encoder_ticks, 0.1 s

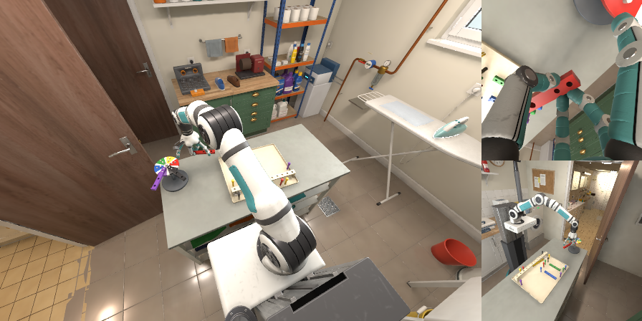R joints -14 51 69 0 59 32, 710 162 224, 0 -1 -100, 95 -31 0, 16, tips 0 -17 145, 89 -29 145, 8 13 145, -8 13 145, -89 -29 145. Torso joints 842. Base. Camera 14 158 933, 58 -25 -78, -39 -92 0
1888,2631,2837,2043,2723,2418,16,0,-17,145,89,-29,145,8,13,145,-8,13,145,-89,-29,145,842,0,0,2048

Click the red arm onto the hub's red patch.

1831,2669,2759,2048,2759,2369,1,0,13,122,89,-29,145,-2,-13,126,3,-13,126,-90,-29,145,842,0,0,2048
